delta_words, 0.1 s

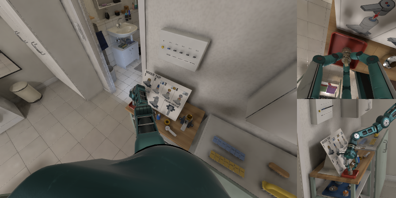R -109 774 544, 0 100 0, 67 0 -74, 24, tips 0 -21 152, 18 10 152, -17 10 152. Base. Camera 1712, 0 80 60, 100 0 0

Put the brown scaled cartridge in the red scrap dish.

R right 0 open 21t500487500i511506500m488507500 B500500500
